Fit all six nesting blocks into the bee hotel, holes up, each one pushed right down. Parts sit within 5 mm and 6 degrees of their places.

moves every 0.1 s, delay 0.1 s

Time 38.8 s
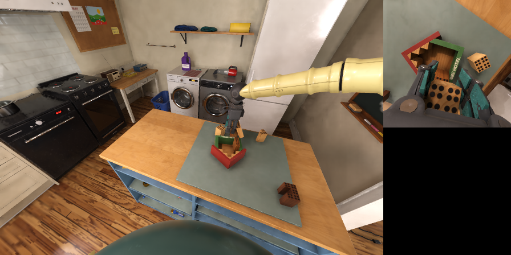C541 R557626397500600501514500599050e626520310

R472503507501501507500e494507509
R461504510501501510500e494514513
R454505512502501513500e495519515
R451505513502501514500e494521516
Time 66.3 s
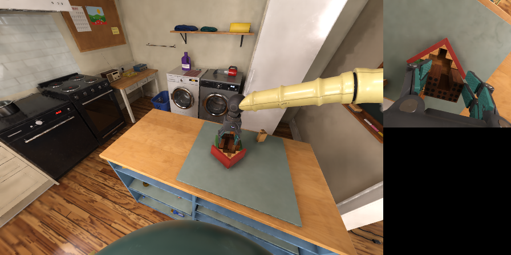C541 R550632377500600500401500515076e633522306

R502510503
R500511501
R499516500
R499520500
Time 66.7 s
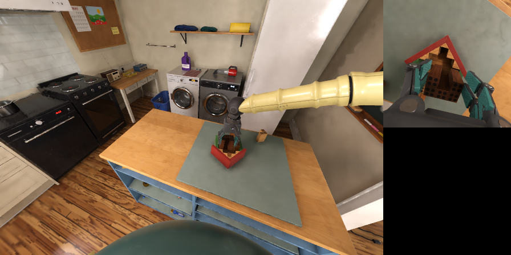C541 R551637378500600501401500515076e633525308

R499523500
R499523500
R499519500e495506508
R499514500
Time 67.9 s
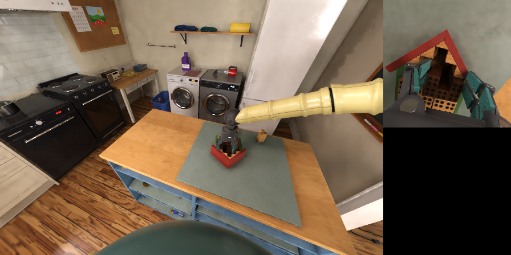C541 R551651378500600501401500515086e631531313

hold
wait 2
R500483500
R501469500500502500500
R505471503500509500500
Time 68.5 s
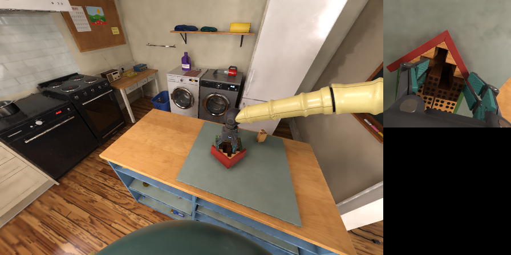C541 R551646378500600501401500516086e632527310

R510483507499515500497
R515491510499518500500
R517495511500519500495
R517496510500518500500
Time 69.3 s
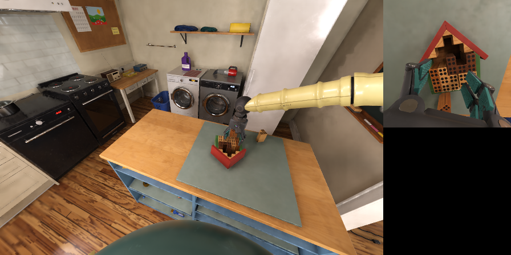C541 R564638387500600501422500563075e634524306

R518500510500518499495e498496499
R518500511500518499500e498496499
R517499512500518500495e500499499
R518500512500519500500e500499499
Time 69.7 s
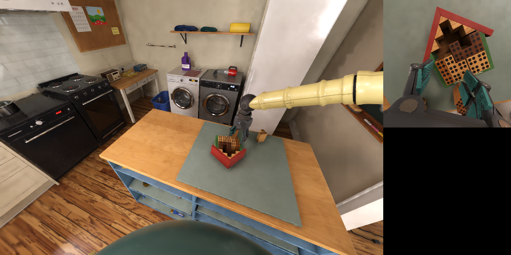C541 R572638392501600500443500582066e635523306

R518500511500518500496
R518499511500518500500
R517499511500518500496
R517500511500518499500
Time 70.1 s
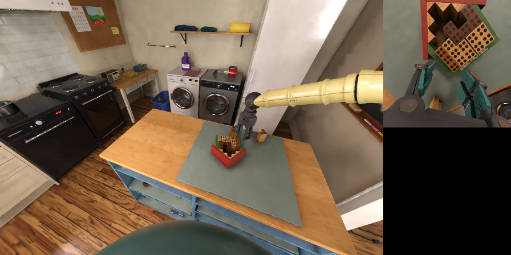C541 R581638397500600500471500596057e635523305

R518500511500519499497
R518500511501519500500
R518500511501518500500
R518500511500518500500
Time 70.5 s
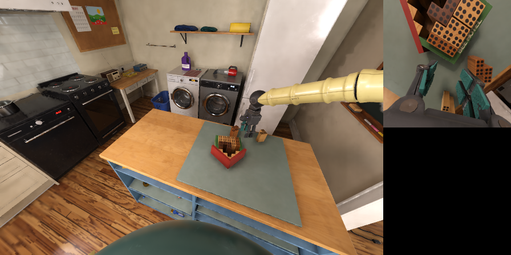C541 R588638402500600500496500600054e635524306

R518500511500518500497
R517500511500518500500e496498503
R517499511500518500500
R518499511500519499500
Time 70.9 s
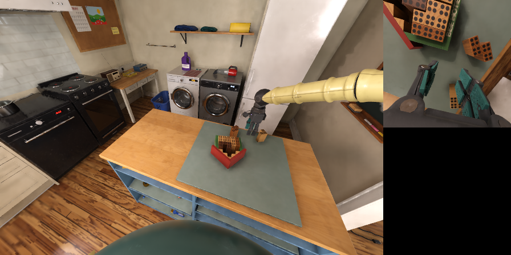C541 R597638408500600500528500596051e633524307

R518500511500519499500
R518500512501518500500
R518500511501518500500
R518500510500518500500
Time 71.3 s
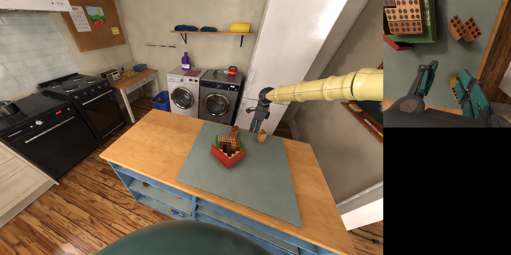C541 R604638412500600500551500586051e633526308

R517499511500518499500
R517499512500518499500
R518499512501519500500
R518501511501519500500e495503505
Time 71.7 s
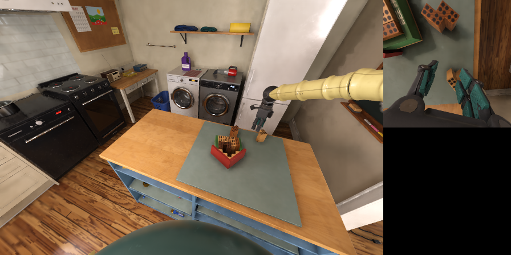C541 R612638417500600500573500568051e632527311

R518502510500518500500e493503507
R517502511500518499500e495505507
R517502511500518499500e496507507
R517505510500518500500e496508507
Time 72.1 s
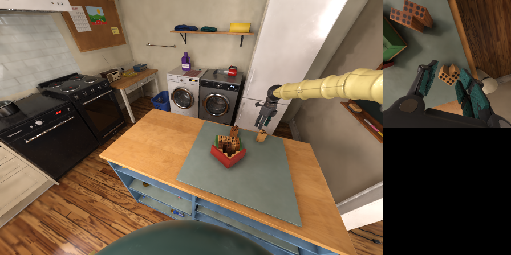C541 R620639422500600500589500545051e629530314

R516508510501518500500
R511510507501516499500
R506510504500512499500
R502505502500507500500
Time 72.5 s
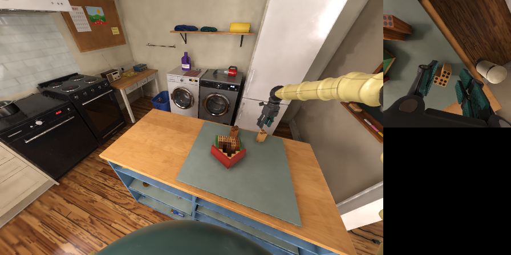C541 R626643426500600500598500519051e627533317

R500502500
hold
hold
R499510499500500500496
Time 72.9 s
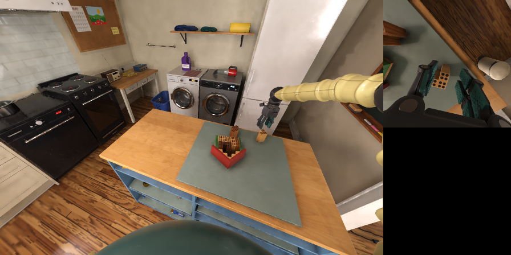C541 R627643426500600500599500517051e627534317

R498520498
R499521499
R500514500
R499507499
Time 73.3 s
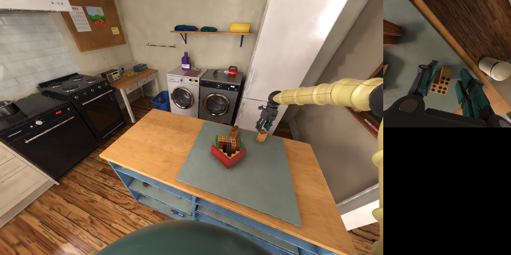C541 R626651425500600500599500517048e628538318

hold
hold
R500499500500499500460
R500500500500499500460
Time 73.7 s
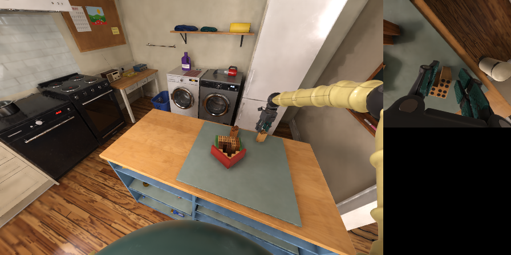C541 R626652425500600500598500517043e628538319

R499500500500500500465
R499500500
hold
hold
hold
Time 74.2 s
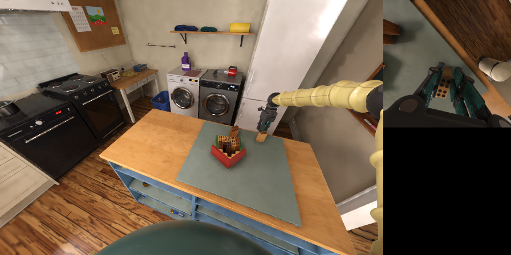C541 R626652425500600500598500518024e628538319

hold
R500488500500498500500
R499477500500495500500
R499473499500490500500e501487493
R498476498500484500500e502489493
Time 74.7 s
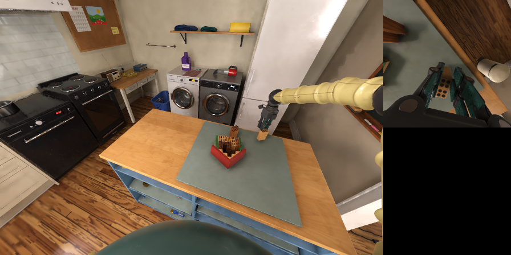C541 R626644425500600500597500526024e628534317

R496478497500482500500e504490492
R493479495500482500500e505490492
R491480493500481500500e505489491
R489482491499481500500
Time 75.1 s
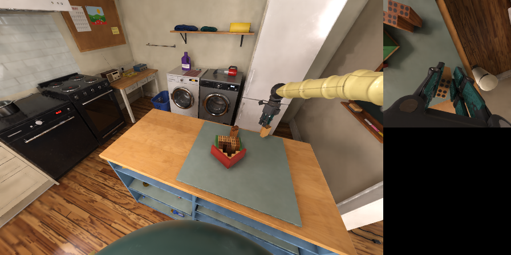C541 R624635423500600501585499552024e630529312

R487484489499482500500
R486486488500482500500
R485489487500482501500
R485491487499482500500
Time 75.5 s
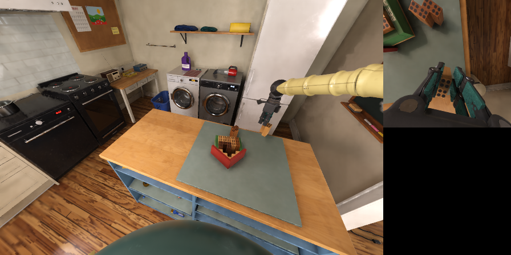C541 R617629417500600501565500576024e633525308

R484493486499481500500
R482494486499481500500
R483494485500482500500
R484495485500482500500e504493492
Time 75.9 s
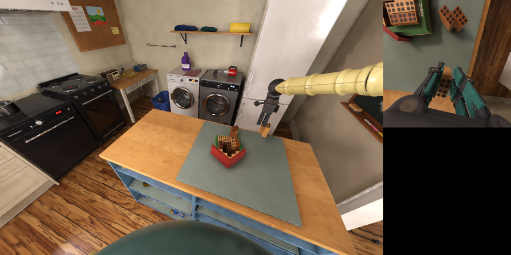C541 R611627412500600500544499590024e636522303

R483497485499481500500e503494493
R482498486499482500500e503496494
R482499486500482500500e505497493
R483499485500482501500e505498493
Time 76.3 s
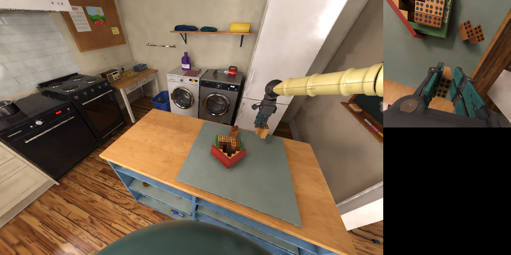C541 R604626405501600500517500599024e638520300

R484499484500481501500
R484499485499482500500
R483499486499482500500
R482500486500482500500
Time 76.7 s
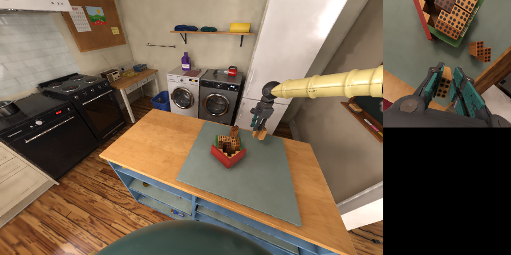C541 R596626399500600500488500599024e640519297

R483500485500482500500
R483499485500482500500
R483499485500482500500
R483499485499481500500
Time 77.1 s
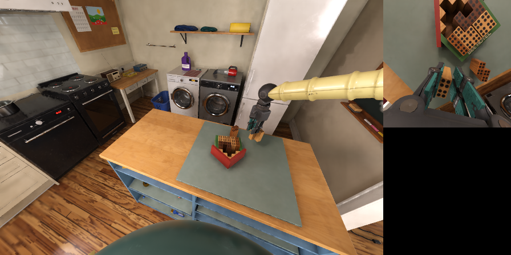C541 R589626392500600500461500592024e642519295

R483499485499481500500
R483500485500482500500
R483500485500482500500
R483499486500482500500e500497498
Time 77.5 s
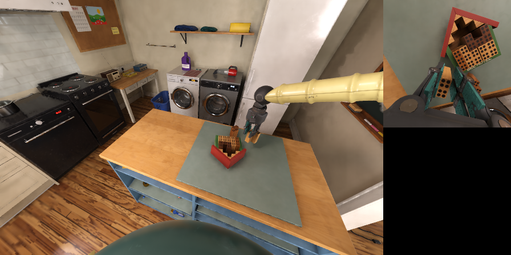C541 R582626385501600500437500577024e643519294

R483499486500482500500
R482499485500481500500
R483500485500482500500
R483500485500482500500
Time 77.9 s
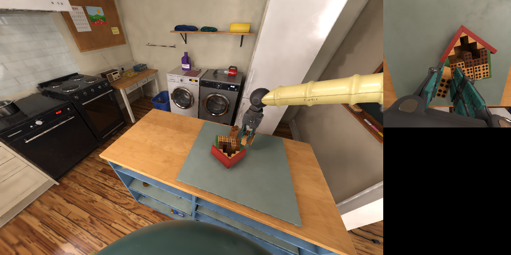C541 R574626379501600501417500556024e643519293

R483500485500482500500
R483500486500481500500
R483500486500482500500
R484502485499483500500
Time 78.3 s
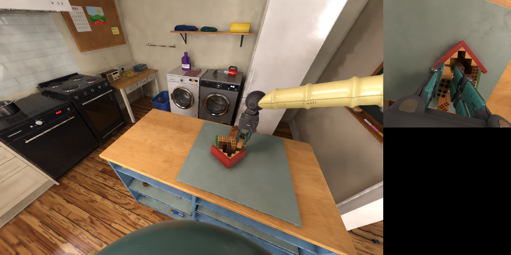C541 R567626373501600501405500531024e644520293

R487503488499485500500
R490504492500488500500
hold
R499501499
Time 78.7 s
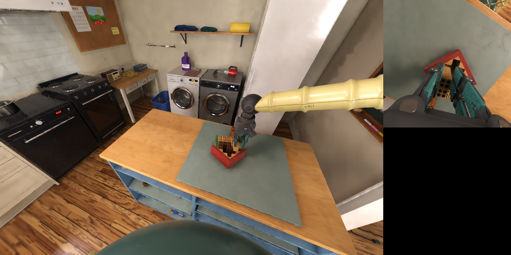C541 R563628369501600501401501514024e644520294

hold
R499500500500500500500
R499500500
R500501499
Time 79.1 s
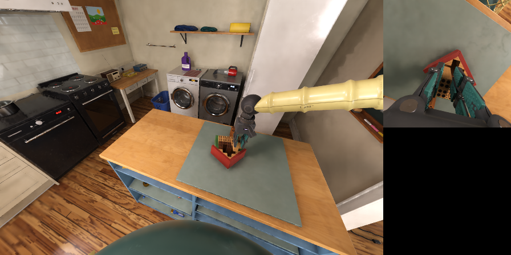C541 R563628369501600501401500514024e644521294

R501503499
R500506499
R499507500
R499504500
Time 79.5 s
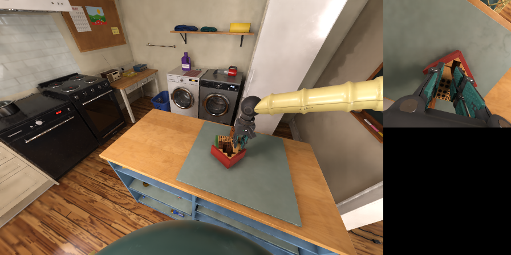C541 R563631369500600500401500515024e644522295

hold
hold
hold
hold
R498503502
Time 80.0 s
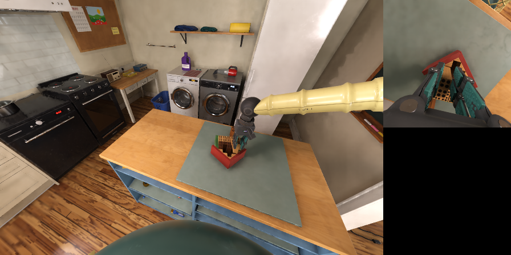C541 R563631369500600501401500515024e644522295

R496507504
R497509503
R499510501
R500515499
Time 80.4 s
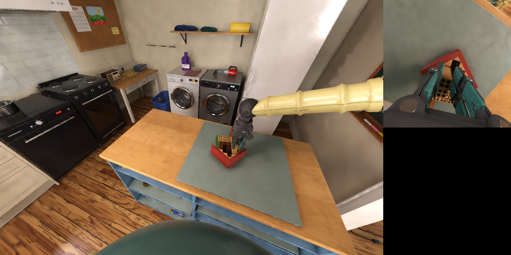C541 R562634370501600501401501515024e643523297

R500521499
R500524499
R501523499
R500519499
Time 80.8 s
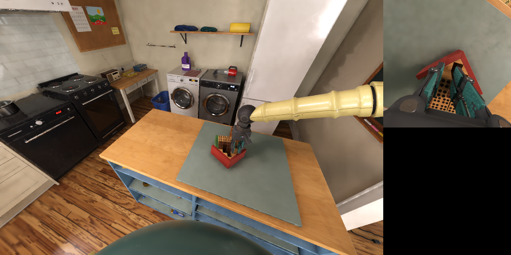C541 R562643369501600500401500515024e642528301

R500514499
R500509500
R500506500
hold
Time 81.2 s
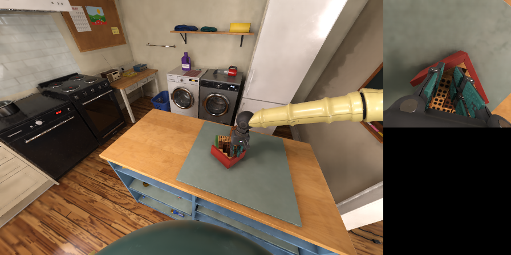C541 R563649369500600501401500514024e642530302

hold
R500502500500500500510
hold
hold
